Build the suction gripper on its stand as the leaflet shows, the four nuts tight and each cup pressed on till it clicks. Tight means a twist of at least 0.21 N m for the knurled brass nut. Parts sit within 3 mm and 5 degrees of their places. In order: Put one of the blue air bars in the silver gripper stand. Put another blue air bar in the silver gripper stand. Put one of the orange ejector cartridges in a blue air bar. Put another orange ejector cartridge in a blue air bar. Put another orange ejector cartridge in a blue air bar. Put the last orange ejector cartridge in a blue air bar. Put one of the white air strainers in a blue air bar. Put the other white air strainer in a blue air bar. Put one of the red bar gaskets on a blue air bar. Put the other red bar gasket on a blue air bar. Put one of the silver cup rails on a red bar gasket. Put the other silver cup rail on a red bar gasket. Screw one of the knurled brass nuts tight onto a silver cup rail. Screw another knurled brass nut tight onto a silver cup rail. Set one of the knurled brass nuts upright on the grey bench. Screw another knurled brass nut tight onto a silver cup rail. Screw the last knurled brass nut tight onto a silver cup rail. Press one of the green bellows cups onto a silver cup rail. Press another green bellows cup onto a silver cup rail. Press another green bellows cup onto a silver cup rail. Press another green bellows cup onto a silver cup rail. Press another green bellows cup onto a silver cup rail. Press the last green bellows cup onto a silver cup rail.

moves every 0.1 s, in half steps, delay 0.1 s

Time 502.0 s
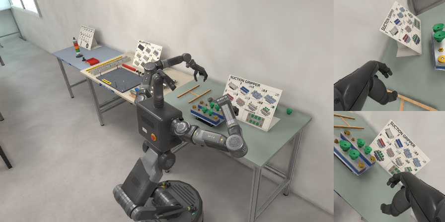C533 R577757601500600500560500580055t515512624i524582625m506582625r490540566l479539559e569730505 L544755740500600499401501512047t515484624i524423625m506423625r490459566l478460559e448713720

B502454574
B503452577
B503450581
B503449582
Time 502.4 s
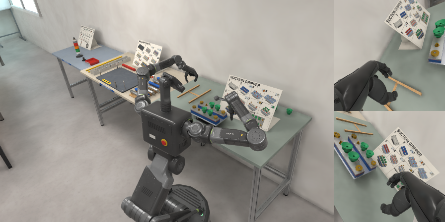C533 R585757611500600500541500591055t515512624i524582625m506582625r490540566l479539559e598730516 L524755740501600499400501491047t515484624i524423625m506423625r490459566l478460559e434713700

B503448583
B503449582
B502452578
B502454575
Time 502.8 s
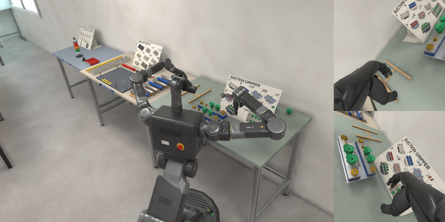C533 R593757625500600500519500598055t515512624i524582625m506582625r490540566l479539559e627730535 L502755735501600500405501468047t515484624i524423625m506423625r490459566l478460559e425713675

L496500501 B502457570
B502461563
B501466554
B500472545
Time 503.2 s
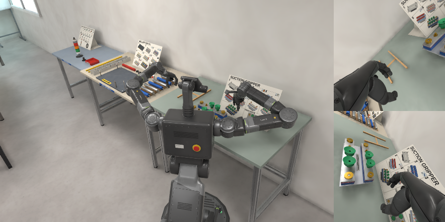C533 R596757637500600500498500600055t515512624i524582625m506582625r490540566l479539559e648730557 L485755727501600500414501449047t515484624i524423625m506423625r490459566l478460559e421713653

B500478535
B500484526
B500491515
hold
